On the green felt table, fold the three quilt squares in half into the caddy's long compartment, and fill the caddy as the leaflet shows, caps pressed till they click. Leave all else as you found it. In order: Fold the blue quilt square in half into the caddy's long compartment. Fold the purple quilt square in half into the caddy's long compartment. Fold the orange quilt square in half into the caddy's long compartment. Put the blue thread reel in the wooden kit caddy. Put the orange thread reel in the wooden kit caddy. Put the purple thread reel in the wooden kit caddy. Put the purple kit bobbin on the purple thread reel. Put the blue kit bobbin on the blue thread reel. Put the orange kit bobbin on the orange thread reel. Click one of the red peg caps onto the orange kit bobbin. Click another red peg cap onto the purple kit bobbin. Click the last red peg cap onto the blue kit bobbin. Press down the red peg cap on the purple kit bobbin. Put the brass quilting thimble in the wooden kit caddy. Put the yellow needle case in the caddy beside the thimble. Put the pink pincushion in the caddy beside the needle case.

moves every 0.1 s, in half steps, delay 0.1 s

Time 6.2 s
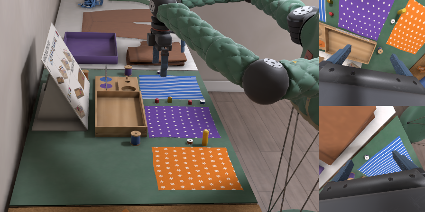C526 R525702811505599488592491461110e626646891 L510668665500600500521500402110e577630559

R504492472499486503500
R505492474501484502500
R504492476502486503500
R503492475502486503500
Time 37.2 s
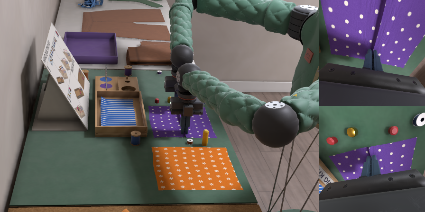C526 R532726710500600500600500509002e545645833 L536726663500600500600500509002e585654549

R502504499 L503502501
hold
R502502499
L503504498
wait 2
R502494499 L503494498
R502484499 L504484500
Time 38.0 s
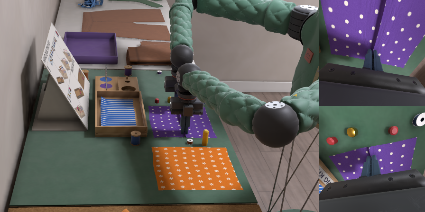C526 R532726710500600500600500509002e545645833 L536726663500600500600500509002e585654548

R504470500 L503470501
R504458500 L502458499
R504454500 L503454498
R502454499e498476497 L503454498
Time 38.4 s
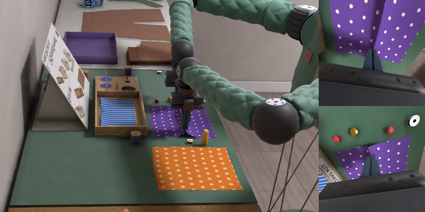C526 R532718710500600500600500509002e545642834 L536718663500600500600500509002e585650548

R502454499e497478492 L502456499
R502452499 L502454499
R502454499 L503454498500502500500
R502452499 L502450499
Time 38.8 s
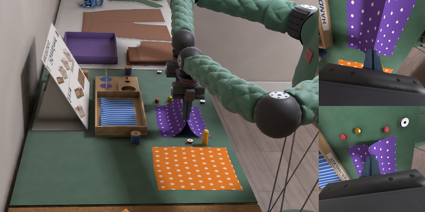C526 R532710711500600500600500509002e546638834 L536710663500600500600500509002e585647548

R503454498 L504454500
R503452498 L502452499e498474504
R502452499 L502452499
R502454499e499478494 L503454498
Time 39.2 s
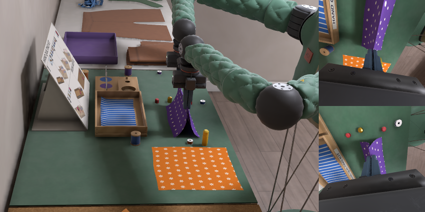C526 R532700710500600500600500509002e547634835 L536700663500600500600500508002e586641548

R502454499 L503454498
R502454499 L502456499
R503460498 L502460499
R502464499 L502464499
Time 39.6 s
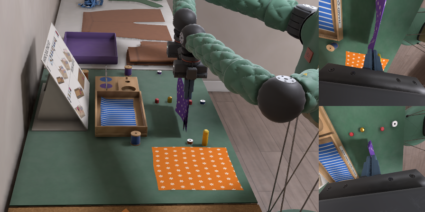C526 R532691711500600500600500509002e548629835 L536691663500600500600500508002e586636548

R502472499 L503474498
R503480498500502500500 L503480498
R503490498
hold
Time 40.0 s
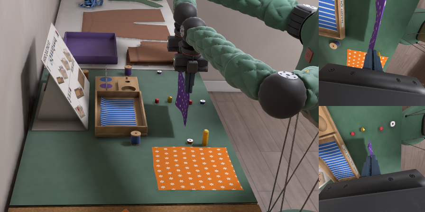C526 R532686710500600500600500508002e548626835 L536686663500600500600500508002e586633548

hold
hold
hold
R503498501
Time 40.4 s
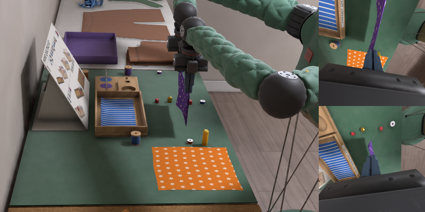C526 R532686710500600500600500508002e548626835 L536686663500600500600500508002e586633548

hold
hold
hold
hold
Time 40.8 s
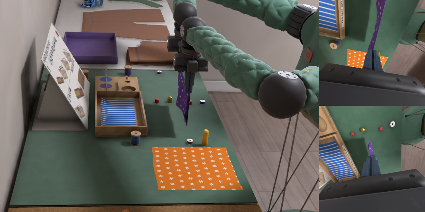C526 R532686711500600500600500508002e548627836 L536686663500600500600500508002e586633548

hold
R497496499 L497496499
R489496502 L489494502
R483494503 L483494503
R478494506501498502500 L478494506
R471492506 L474494507
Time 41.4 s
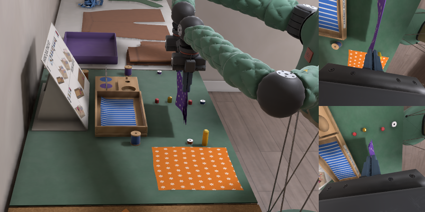C526 R529686711501600500600499508002e548627836 L533686664500600500600500508002e585633549

R466492507e497498495 L469494507
R466492507 L466492507501498502500
R466492507 L466492507
R469492507 L469492507
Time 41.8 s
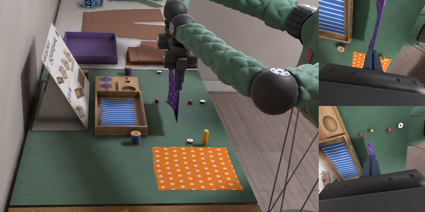C526 R522685713500600500600500509002e549626836 L526685666500600500600500509002e582633553

R468492508 L468492508
R466492507501498502500 L466492507498498501500
R464494503 L467494504
R465496501 L465496501
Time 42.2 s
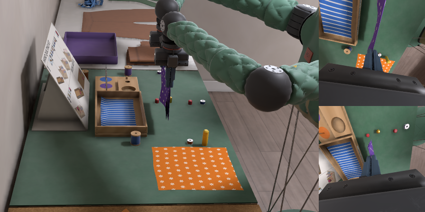C526 R514684715500600500600500510002e549627836 L519684668500600500600500510002e579632557

R466496498 L466498498
R467498497e487498480 L467498497
R466500495 L466500495
R466504495 L466506495e486508518
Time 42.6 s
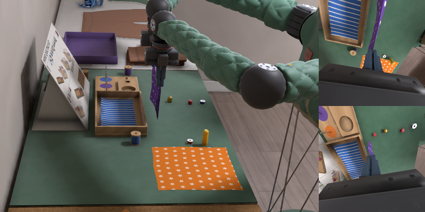C526 R506684715500600501599500510002e547626834 L510684668500600500600500510002e576633560

R469512496 L469512496e486510518
R472516496 L472516496e488514515
R474518495 L474520495
R474520495 L474522495
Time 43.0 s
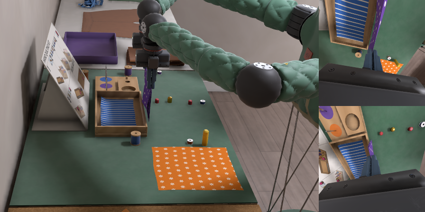C526 R498687714500600501599500510002e545628832 L503686667500600500600500510002e574633563

R476522496 L476522496
R476524496 L476522496
R475522497 L475522497
R475520497 L474522495
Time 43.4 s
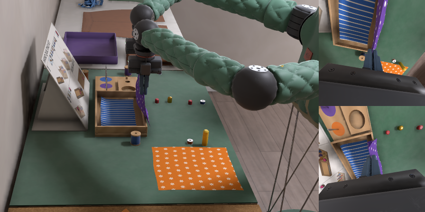C526 R492692714500600501599500510002e543630829 L497692667500600500600500510002e572636565

R475522494 L474522495
R474522495 L475522494
R474520495e485512476 L475522494
R475518497e486512478 L475520497
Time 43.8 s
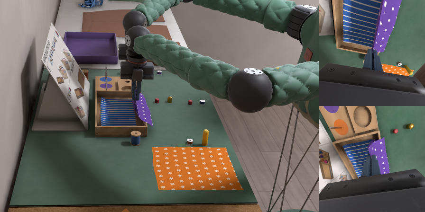C526 R486698713500600501599500510002e541633826 L491698666500600500600500510002e570639567

R476520496e485516476 L475520497
R475522497e485520476 L476520496
R474522495e485520476 L476522496
R474520495e485516472 L474522495
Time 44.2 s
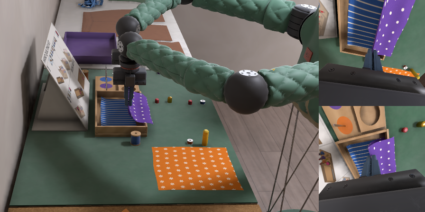C526 R480703713500600500599500510002e540635824 L485703665500600500600500510002e569642570

R476520496 L474520495
R476520496 L474520495
R474516495 L475516497
R475520497 L477522498
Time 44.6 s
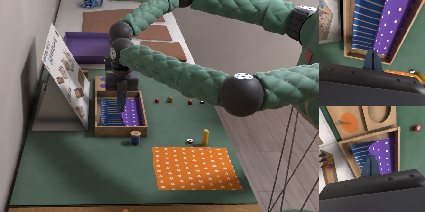C526 R474708712500600500599500510002e538637820 L478708665500600500600500510002e566645574

R475522497 L475522494
R474522495 L474522495
R474520495 L474522495
R476518496 L476520496
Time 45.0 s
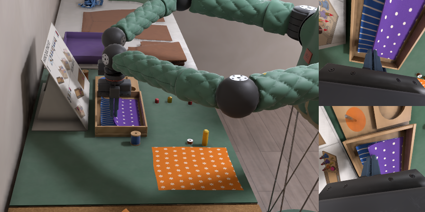C526 R467714711500600500599500510002e536640817 L472714664500600500600500510002e565648577

R479518497 L479516497
R482514497 L482514497
R486510497e489512474 L486512497
R491506496e490510476 L491508496
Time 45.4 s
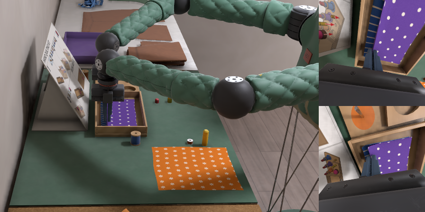C526 R462718711500600501599500510002e534643814 L467718664500600500600500510002e563651581

R494502499e490512480 L494502499
Re494514483 L499502498
R502496499
L503498498
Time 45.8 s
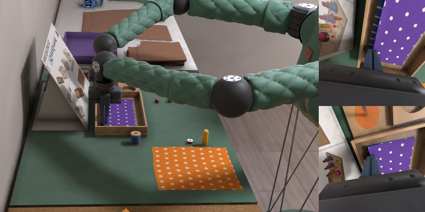C526 R460720711500600500599500510002e534643813 L465720663500600500600501510002e562650582

hold
hold
R502498499
R502498499500500500514 L502498499500500500514
hold
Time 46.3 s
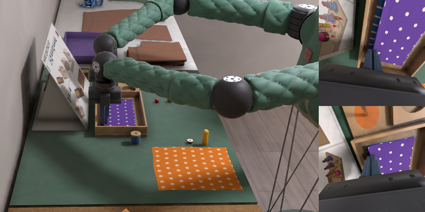C526 R460720711500600500599500510002e534643812 L465720663500600500600500510002e562651582

L503496498
hold
hold
hold
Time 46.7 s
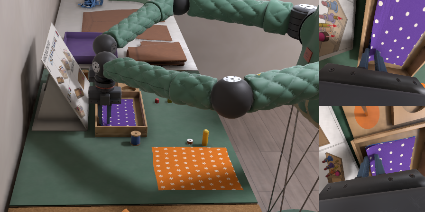C526 R460720711500600500599500510016e534643812 L465720663500600500600500510016e562651582

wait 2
R502484499 L502486499
R502470499 L503472501
R503454498 L504454500
R505442497e496482486 L505444497502500499500
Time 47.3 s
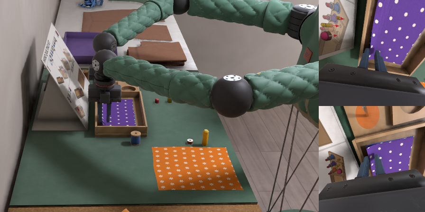C526 R460717711500600500599500510016e534642813 L465717663500600500600500510016e562649582

R514434489e495476484 L513436487e499480498
R525434475500500500503e493482481 L526436477500500500503
R540454461e490492476 L538454462
R554484450e487500468 L551484450500500500504
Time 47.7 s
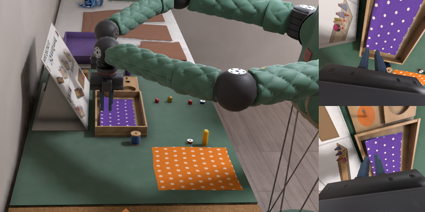C526 R462704708499600500599501510019e534636813 L467705661500600500600500510016e564643578

R556494442 L556494442
R556496442500502500503 L557496444
R558498445 L558498445
R558498445 L558498445502500499504
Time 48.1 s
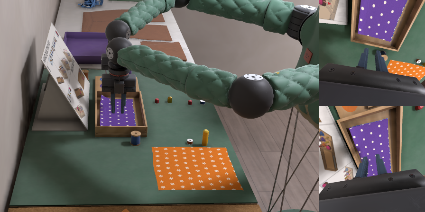C526 R474703697499600500600501509022e533635809 L478703649499600500600501510020e573642564

R558496445e484502456 L557498444
R559496443499500498504e485500457 L559498443
R557496444 L558498445
R558498445 L556496446499500498504
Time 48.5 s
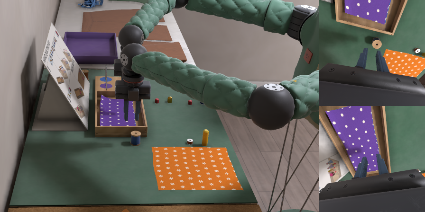C526 R486702685500600500600500509026e531634803 L491703637500600501600500510024e583642550

R556498446 L556498446
R556498446500500500504e487502452 L555498445
R556498446 L556498446
R556496446 L556496446500500500504
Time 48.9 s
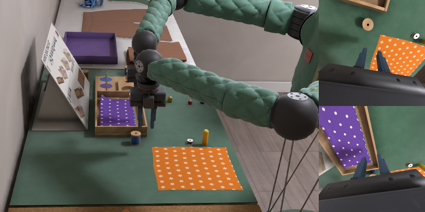C526 R498703672500600500600500509030e528633794 L502703625500600500600500510028e595643538

R558498445 L558496445e553502460
R560496444500500500504 L558498445e554502462
R558496445 L556498446e555506464
R556498446 L556498446500502500503e558508464
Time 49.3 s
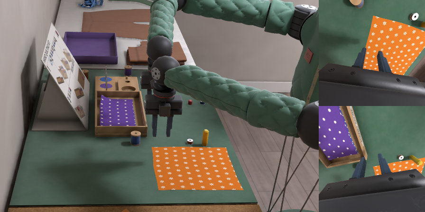C526 R510703660500600500600500509034e526633784 L515703612500600501600500510032e609642528

R554498447 L557496448e558506469
R556498449500500500503e494508440 L556496449
R559498447e494506440 L556496446
R556494446e494506438 L556494446499500498504
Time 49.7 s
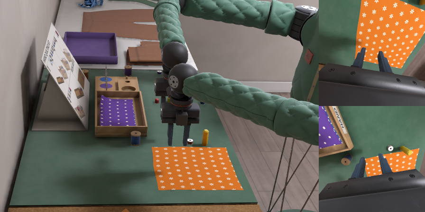C526 R523703647500600501600500509037e524632772 L527704600500600501600500509035e625643519

R557506448e496514437 L557504448
R554512450499500498503e498514436 L552512451
R541530460 L542530462
R531550471 L531548471
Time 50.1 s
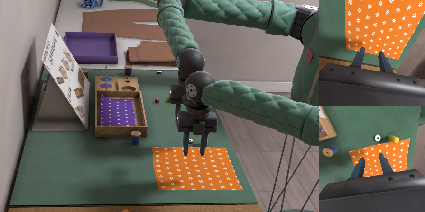C526 R534704635500600501600500509040e524632760 L539705588500600501600500509039e640643513

R519562486 L518560487
R508560495 L508562495
R503552501498500501500 L503552501
R504544502e500526488 L504542502
